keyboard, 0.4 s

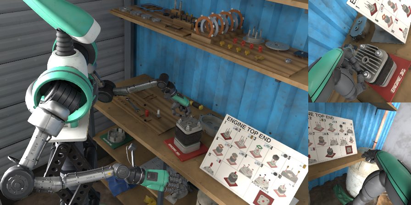R 98 872 824, 47 81 35, 88 -39 -27, 96, tips 15 -21 118, 21 115 119, 4 116 120, -12 116 116, -28 111 97. L 176 850 1262, -1 100 1, -100 -1 0, 2, tips 18 -34 106, 19 -58 108, 7 -45 65, -10 -42 57, -22 -41 52. Base. Camera 1038, 2 52 85, 100 -5 0

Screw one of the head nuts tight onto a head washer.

R> x1 L> f7 s3 x2
